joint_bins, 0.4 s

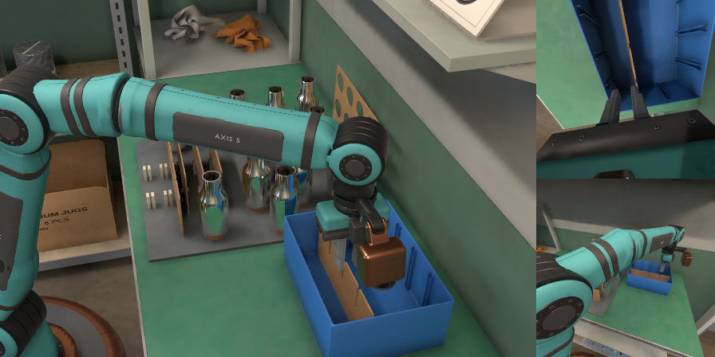R joints 27 14 81 0 85 62, 720 -340 179, 0 0 -100, 100 1 0, 20. Base. Camera 389 -1082 937, 20 78 -59, 97 -25 0

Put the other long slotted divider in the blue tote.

109 94 163 128 127 147 46 128 128 128
